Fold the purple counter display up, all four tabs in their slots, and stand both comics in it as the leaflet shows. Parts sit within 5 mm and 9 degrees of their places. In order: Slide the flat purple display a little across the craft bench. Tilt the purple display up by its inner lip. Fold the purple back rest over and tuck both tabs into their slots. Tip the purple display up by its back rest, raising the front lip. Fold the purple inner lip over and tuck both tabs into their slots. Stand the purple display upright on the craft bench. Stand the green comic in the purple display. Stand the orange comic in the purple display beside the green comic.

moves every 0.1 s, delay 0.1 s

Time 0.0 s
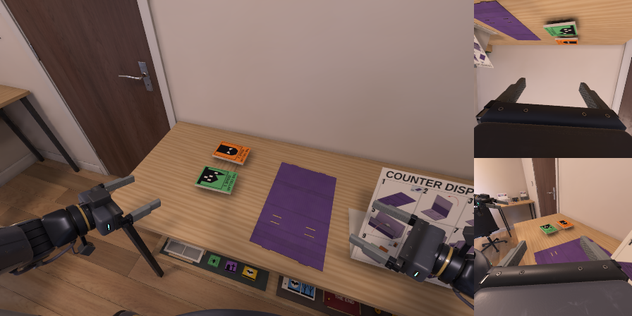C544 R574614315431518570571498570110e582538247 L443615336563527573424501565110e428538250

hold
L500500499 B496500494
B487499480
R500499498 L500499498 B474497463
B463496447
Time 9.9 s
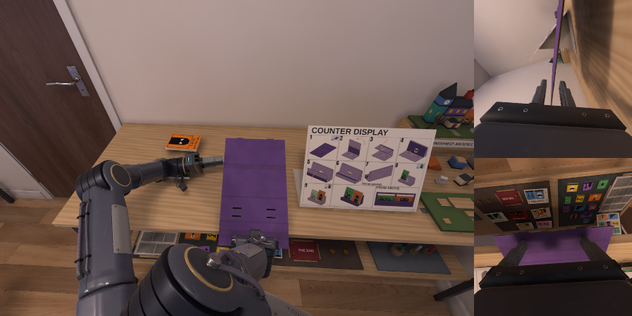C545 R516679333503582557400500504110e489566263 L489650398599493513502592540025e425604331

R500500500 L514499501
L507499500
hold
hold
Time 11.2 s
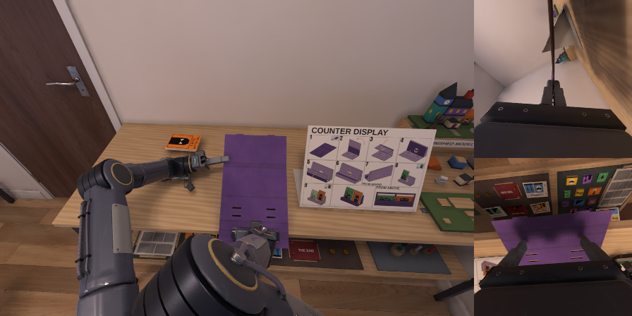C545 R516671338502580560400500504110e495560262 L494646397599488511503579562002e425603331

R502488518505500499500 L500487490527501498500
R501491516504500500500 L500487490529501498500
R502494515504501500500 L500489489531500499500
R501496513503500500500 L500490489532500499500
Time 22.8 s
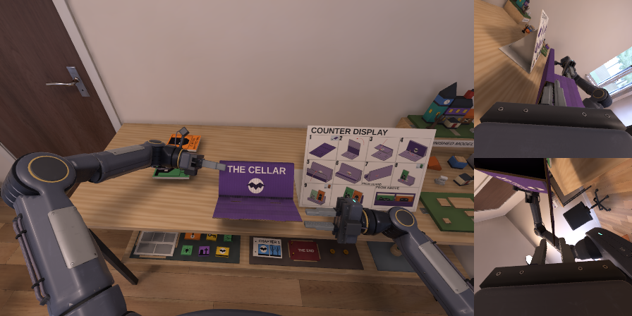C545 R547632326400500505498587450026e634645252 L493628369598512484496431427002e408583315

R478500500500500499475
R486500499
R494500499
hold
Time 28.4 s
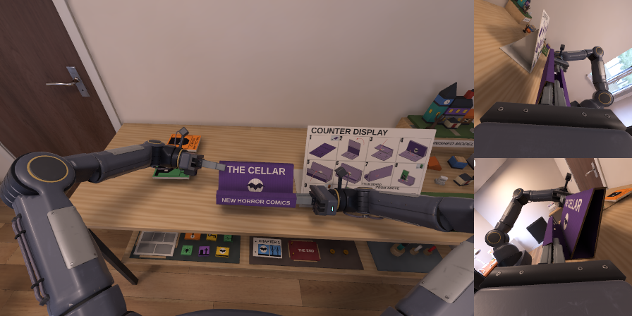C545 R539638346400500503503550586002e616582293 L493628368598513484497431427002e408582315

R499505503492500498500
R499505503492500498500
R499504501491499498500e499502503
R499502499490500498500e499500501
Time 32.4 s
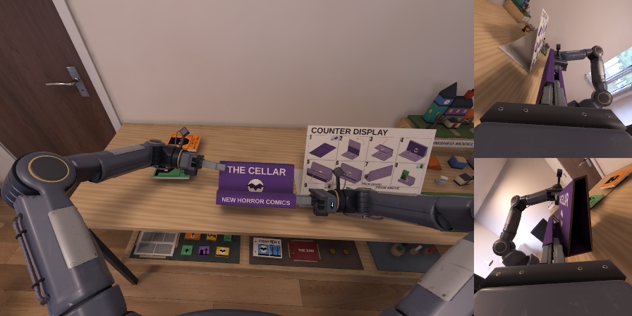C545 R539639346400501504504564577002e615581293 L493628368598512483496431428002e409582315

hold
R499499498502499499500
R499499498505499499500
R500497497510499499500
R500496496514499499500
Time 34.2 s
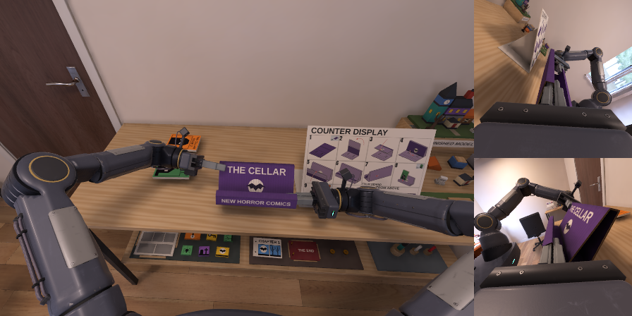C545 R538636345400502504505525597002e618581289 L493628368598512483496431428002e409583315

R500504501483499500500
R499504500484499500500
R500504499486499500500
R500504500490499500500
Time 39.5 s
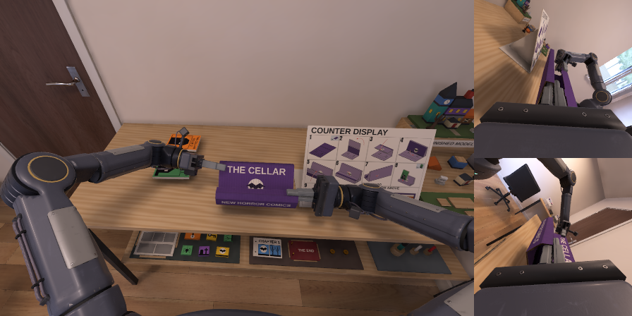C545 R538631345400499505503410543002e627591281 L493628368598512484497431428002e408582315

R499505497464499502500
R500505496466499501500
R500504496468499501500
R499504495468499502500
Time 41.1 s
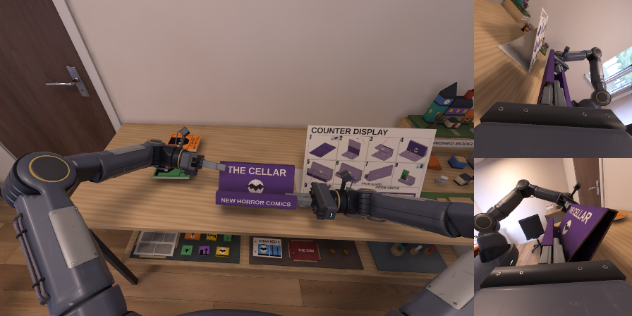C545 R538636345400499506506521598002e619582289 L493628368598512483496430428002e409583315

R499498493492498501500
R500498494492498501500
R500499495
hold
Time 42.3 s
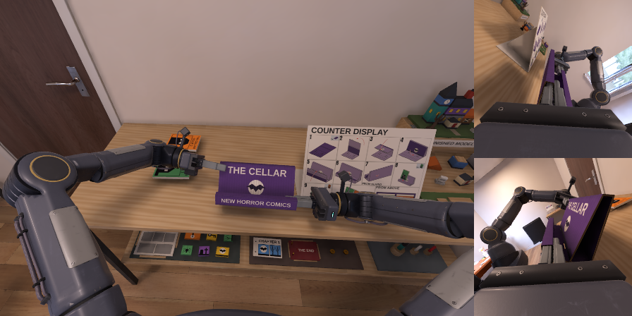C545 R538636343400499507506541591002e618580289 L493628368598512482495430429002e409583315

R500503501490498501500
R500503501490498501500
R500503501488498501500
R500503501487498502500
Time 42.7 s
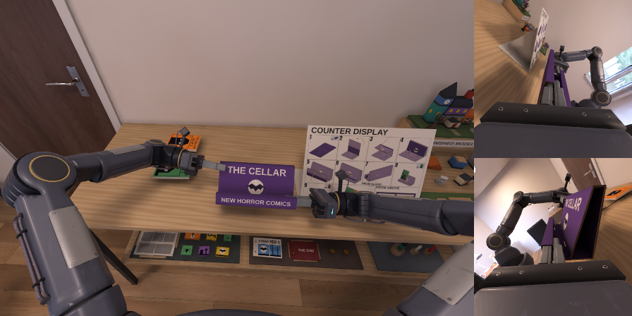C545 R538638344400498505504553585002e617581291 L493628368598512483496430429002e409582315

R500502501494498501500
R500501500502499499500
R500500499503499499500
hold
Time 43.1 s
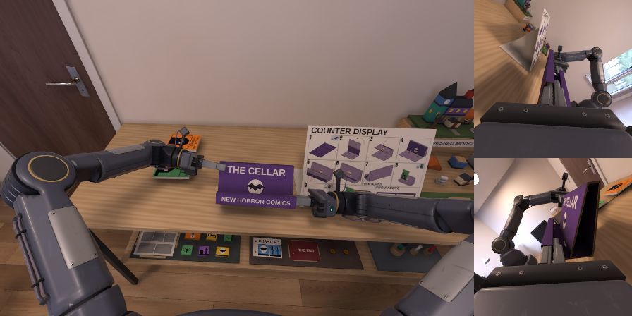C545 R538638345400497504502558582002e616583293 L493628368598513484497430429002e409582315

hold
R500499498
R500499498500499499500
R500499499502499499500
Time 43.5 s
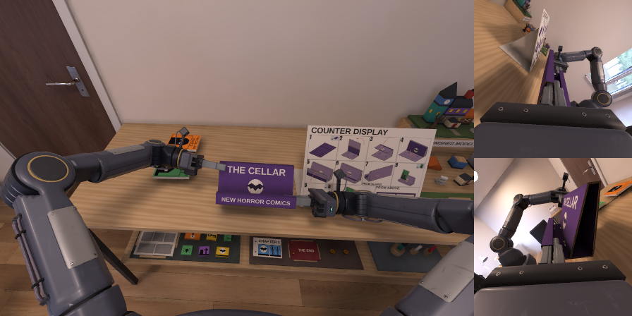C545 R538638345400497505502557582002e617583293 L493628368598512484497430429002e409582315

R499499500505499498510
R499499499504499498506
hold
hold
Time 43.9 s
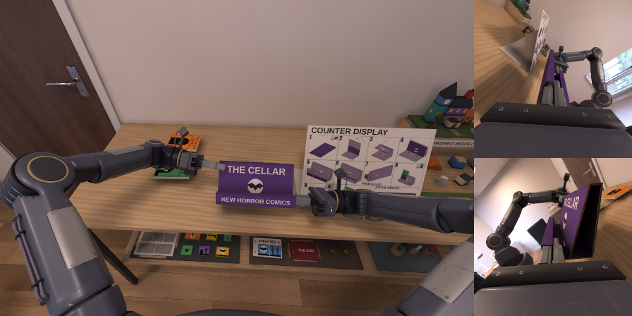C545 R538638346400499505504552585002e617582292 L493628368598511484497431428002e408583315

R500500499
hold
hold
R501500498501500500500
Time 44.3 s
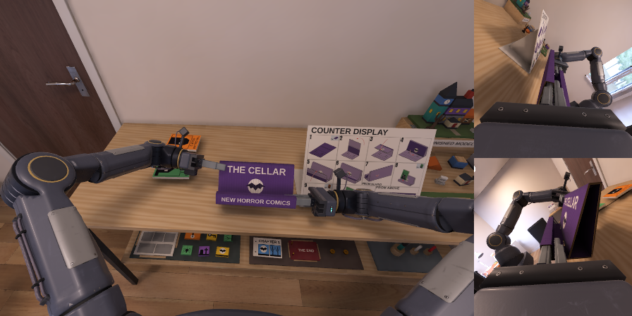C545 R538638346400499504503552585006e616582293 L493628368598511484496431428002e408583315

R503500498503500500500
R505501498504500500500
R506501499503500500500
R506500499
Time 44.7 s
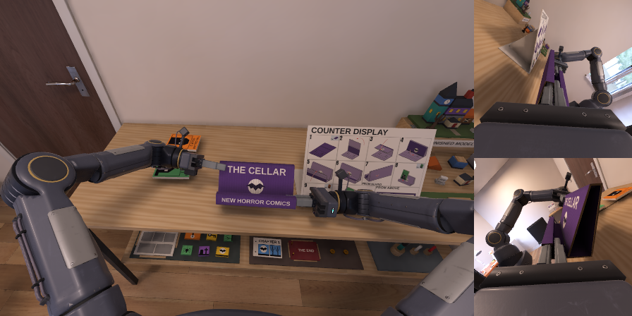C545 R539639345400499504503549587006e617582292 L493628368598512484496431428002e408583315

R506499499
R505499499
hold
hold
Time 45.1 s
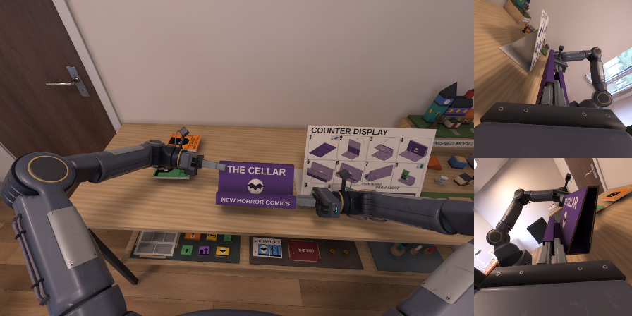C545 R541639345400499504503548588006e617583292 L493628368598512484497431428002e408582315

hold
R507499498
R515499498
R523500498
R525499498501500500540
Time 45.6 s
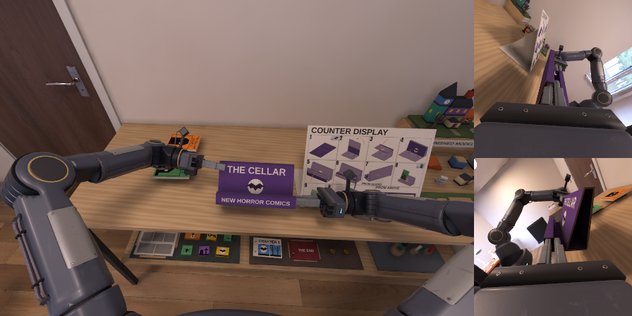C545 R545639345400499504503548588006e618582291 L493628368598512484496431428002e408582315

R522495496501500500540 L500502500503500500500
R519490495500500500540e504496490 L500506501506500499500
R524483492500500500540e504491485 L501513504510500499500
R531477490500500500540 L501518506513500499500
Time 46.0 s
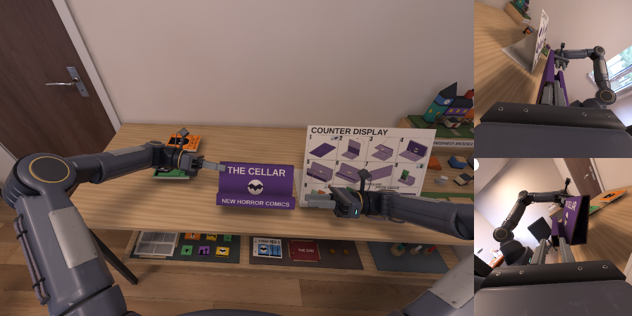C545 R555636344400499504503548588033e620581287 L493630369598512485496435424002e408583315

R536474489500500500540 L502523507517499498500
R535475489500500500540 L502526508520499498500
R528480491500500500540 L502528507519500499500e500520508
R518486494500500500527 L501528504517500499500e500519507
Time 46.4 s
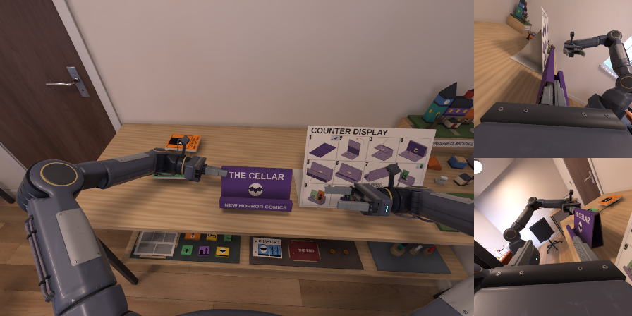C545 R570626340400500505504548588090e620575279 L494641373598514489496457410002e407591318

R508493497 L501526500513500499500
R502497498 L500522497509500499500
L500518496506500500500
L499514496504500500500
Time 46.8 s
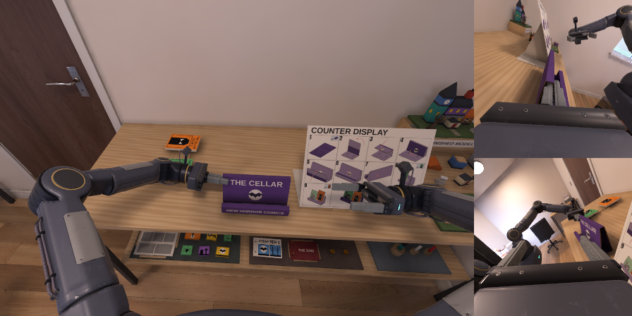C545 R573624339400500505504548588110e620574277 L494651373599515491495473404002e407598320

L499509497
L499506498
hold
hold
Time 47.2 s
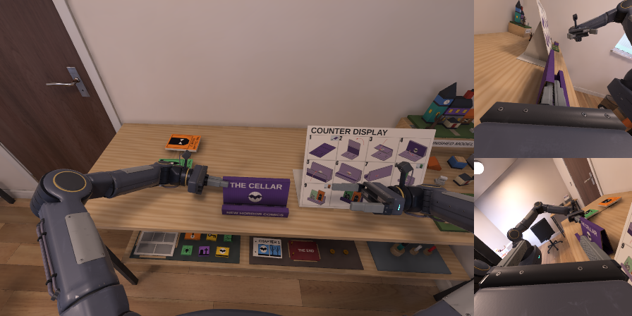C544 R573624339400500505504548588110e620574277 L494653373599514492495476403002e406601321

L500503499
L500500500498500501500
hold
hold
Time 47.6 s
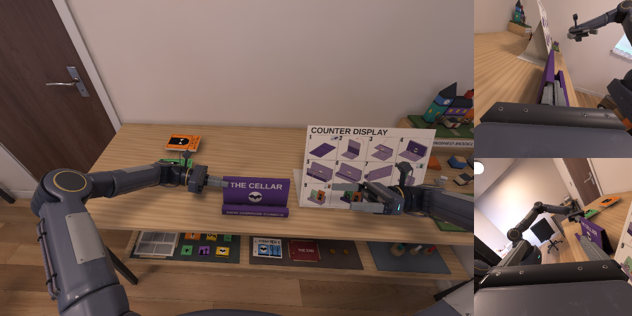C545 R573624339400500504504548588110e620574277 L494653373599514491495475403002e406600321

hold
L499500499500500500510
L499500499500500500507
hold
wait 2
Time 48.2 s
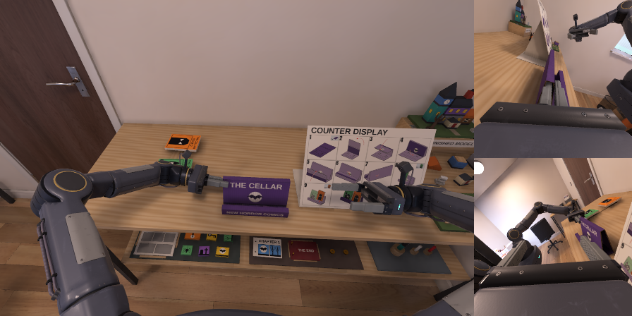C545 R573624339400500504504548588110e620574277 L494653373599514491495475403009e406600321

hold
L498499499
L495499500
L488498500
L482497499
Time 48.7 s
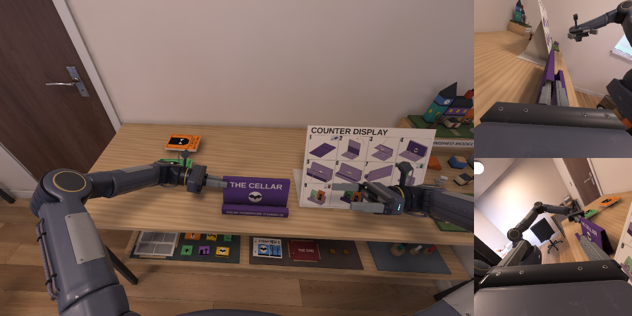C545 R573624339400500504504548588110e620574277 L493653373599514491495474403008e406600320

L475492499
L468486498
L464478496
L461470494
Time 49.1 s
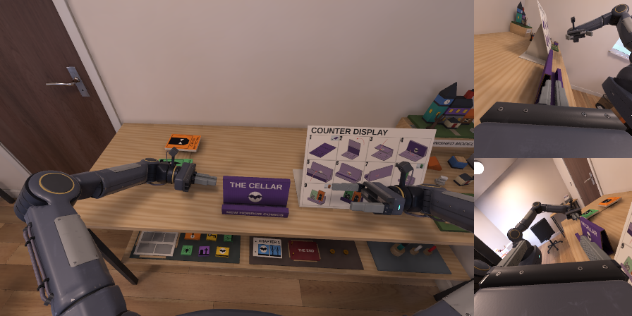C545 R573624339400500504504548588110e620574277 L482649372599515491495474403008e402598317

L464467493
L469469493
L476476494
L483483496
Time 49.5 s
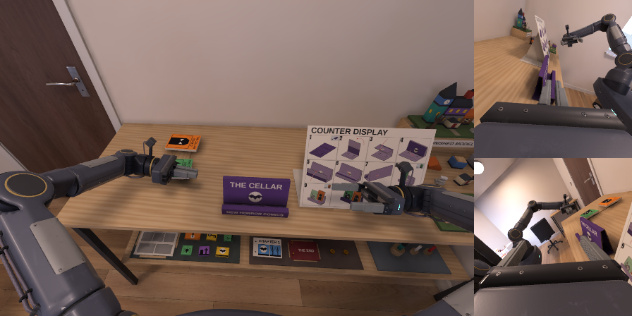C545 R573624339400500504504548588110e620574277 L468637370599515491495474403008e397589309

L491490497
hold
hold
L500500499
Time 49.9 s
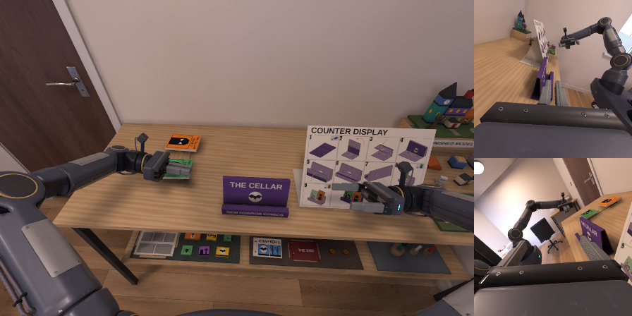C545 R573624339400500504504548588110e620574277 L464633369599515491495474403008e396587306

hold
B503502495
B513508482
B526516463
B537522448
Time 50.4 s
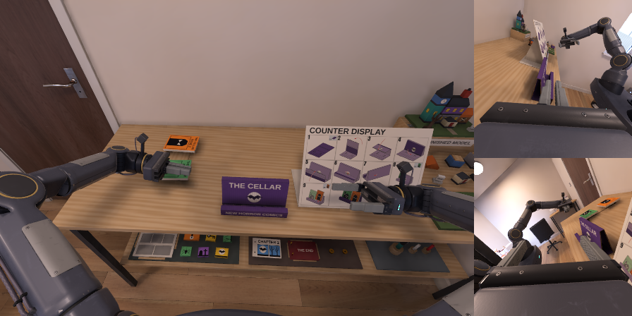C544 R573624339400499504504548588110e620574278 L464633370599515491495475403008e396587308

B543526438
B544526438
B537523447
B527517461
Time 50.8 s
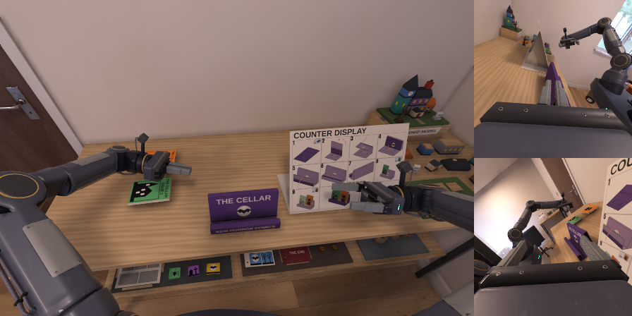C545 R573624339400500505504548588110e620574277 L464634369599514491495474404008e397587306

B514509479
hold
hold
hold
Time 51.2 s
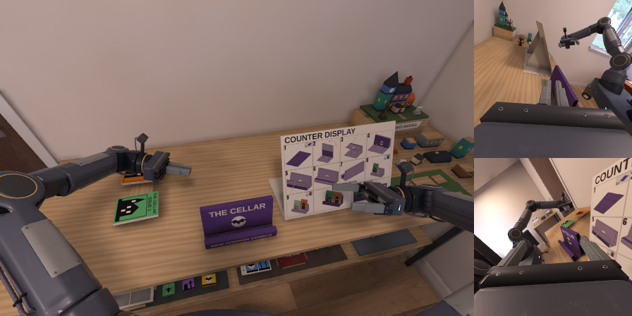C545 R573624338400500505504548588110e620573276 L464633369599514491495474403008e396587306

hold
hold
hold
hold
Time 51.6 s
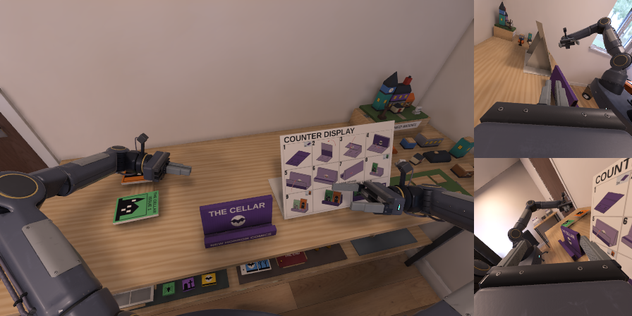C545 R573624339400500504504548588110e620574277 L464633369599515491495474403008e396587306

L498500500498496501540
L496500502495490501540
L492497506491480502540
L489493510487472503540
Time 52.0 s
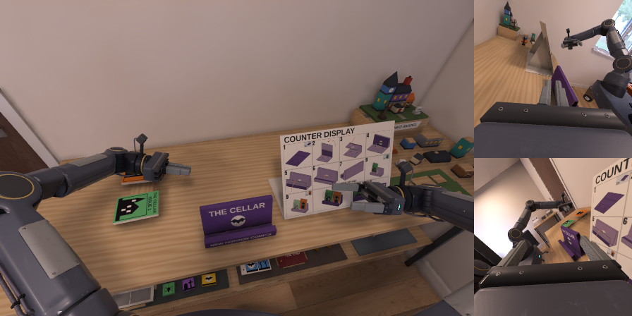C545 R573624339400500504504548588110e620574277 L464634370599515497501471404011e395585304

L489489512485468503540
L490486513483467502540
L490486513483468502540
L490489511483469501540
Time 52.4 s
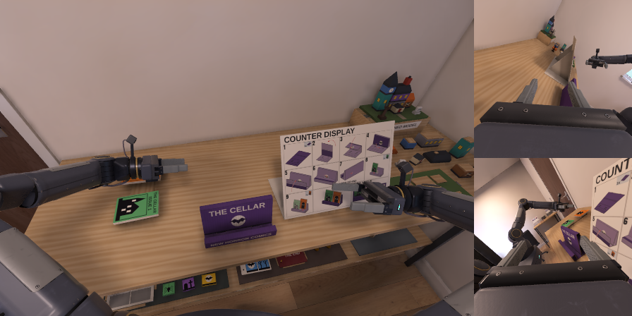C545 R573624339400500504504548588110e620574277 L459630375591522535542453422069e395571291

L490492510482468501526
L489495507482469501500
L489498505482469501500
L488502503482469501500
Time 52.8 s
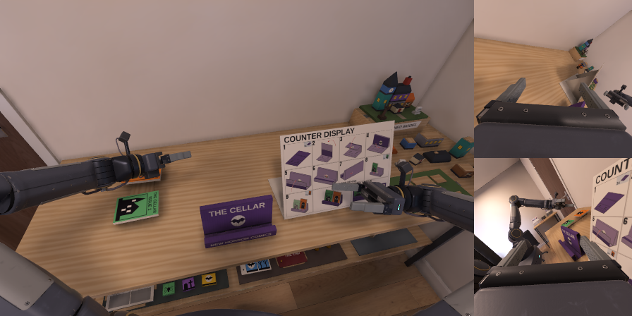C545 R573624339400500504504548588110e620574277 L455626379567536564569438462110e402557281

L488506501482468501500
L487509499483468502500e524483495
L487512497483468502500e526485502
L487515494483468503500
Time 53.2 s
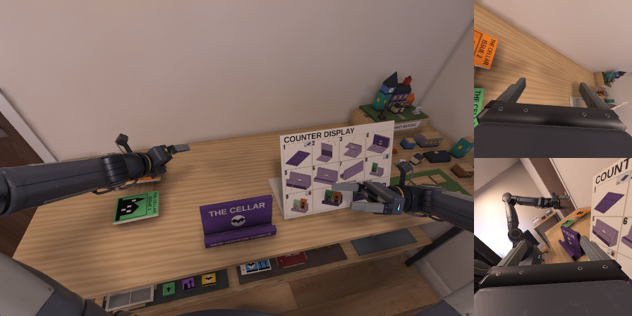C544 R573624339400500504504548588110e620574277 L450629380534555576575436513110e411549276

L486518493483468503500
L486522490483469503500
L486524489483468505500
L486525487483468506500
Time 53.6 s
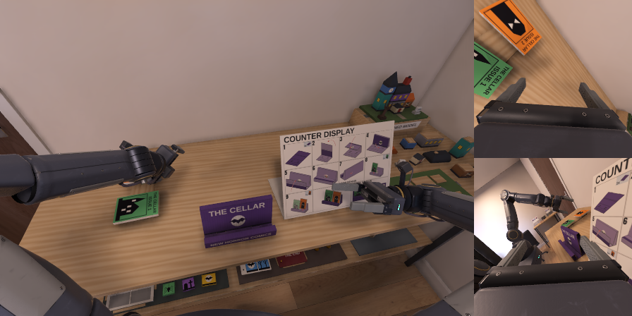C544 R573624339400500505504548588110e620574277 L445636378498574567560447560110e417547281

L486527486484468507500
L486528485484468508500
L486528485484469509500
L486528484484470510500
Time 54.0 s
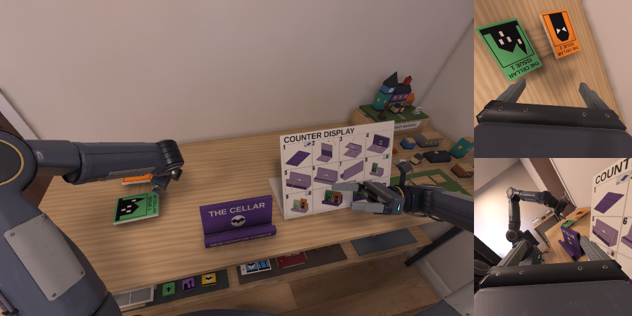C545 R573624339400500505504548588110e620574277 L440648372466586538528470591110e422553297

L485528483484470512500
L485526484485472512500
L487520488488479510500
L490514492492487506500
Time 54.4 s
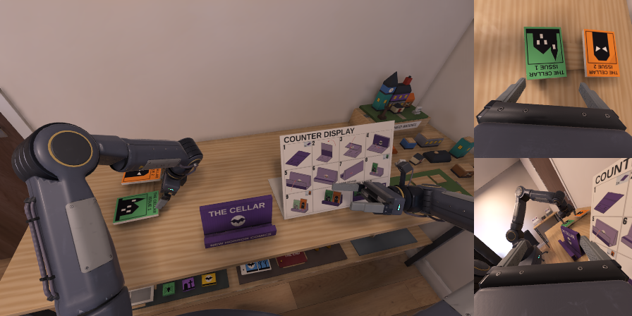C545 R573624339400500505504548588110e620574277 L434660366444583498488494599110e430565315

L494507495496493503500
L497502498
hold
hold
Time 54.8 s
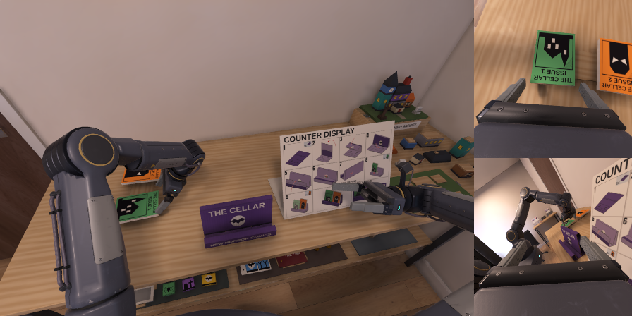C545 R573624339400500505504548588110e620574277 L431664364440579484475500597110e432571320

L498502499
L496504499
L494507498
L492509497
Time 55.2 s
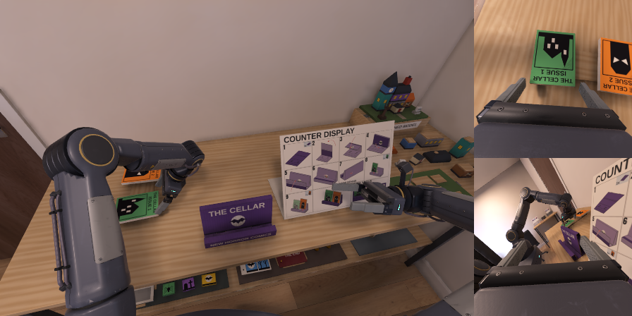C545 R573624339400500504504548588110e620574277 L430665364440579485476500597110e432571320

L490512497
L489513497
L490512497
L492509497
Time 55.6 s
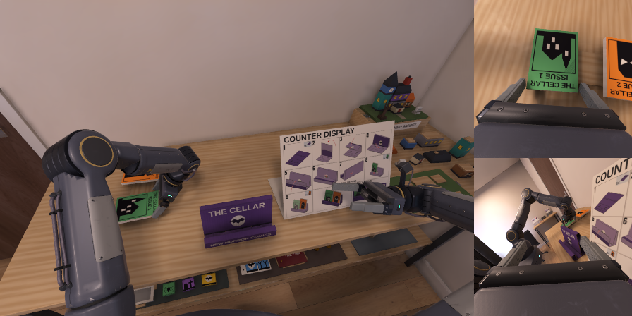C545 R573624339400500504504548588110e620574277 L427670363440579485476500597110e430573321

L494506498
L496504498
L498502499
hold
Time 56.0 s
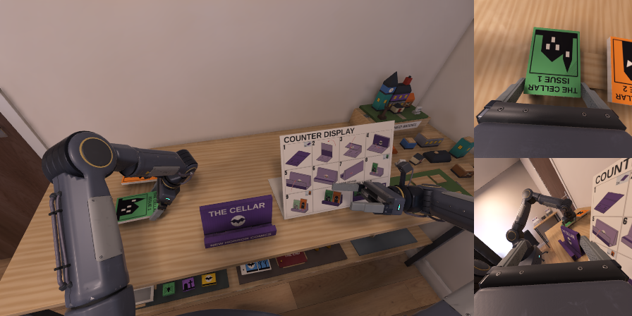C545 R573624339400500504504548588110e620574277 L424673362440579485476500597110e429574321

hold
L500499499500500500493
hold
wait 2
L499500499500500500493
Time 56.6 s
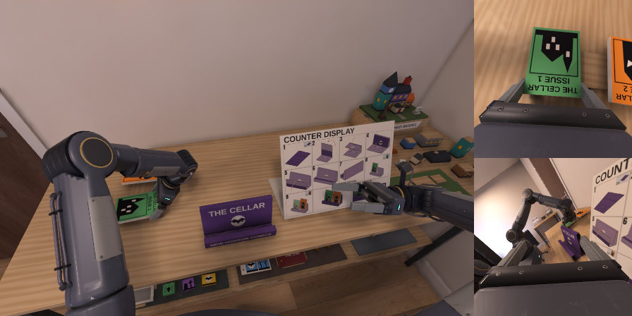C545 R573624339400500504504548588110e620574277 L425673362440579485476500597105e429574321

hold
L499499499
L499497499500500500504
L500494499
L500486499
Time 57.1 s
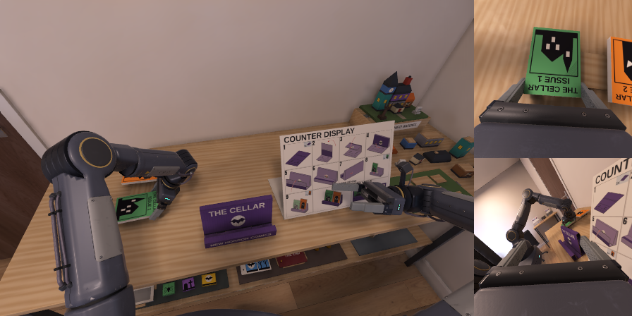C545 R573624339400500504504548588110e620574277 L424672362440579485476501597105e429574321

L500480500
L499477500
L499478499
L500486499
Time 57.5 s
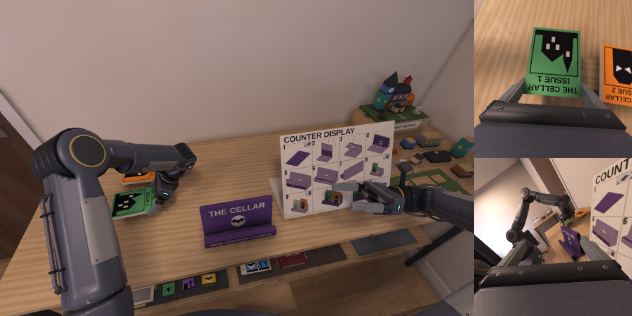C545 R573624339400500504504548588110e620574277 L424664362440579485476500597105e429570318

L500495499
hold
hold
L502494498503497498500
L507488495507493495500
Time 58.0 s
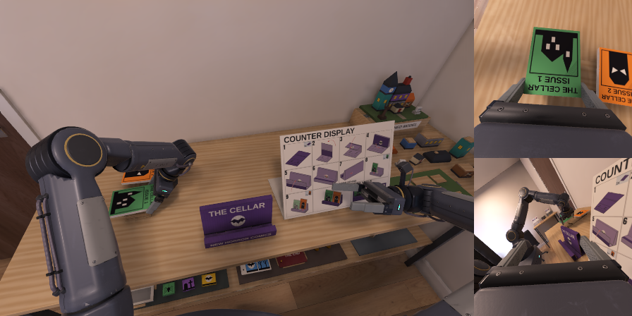C545 R573624339400500504504548588110e620574277 L425662362440579485476500597105e429568317

L517476489512486490500
L527468484516479486500
L535464481518475486500
L539466481518474488500
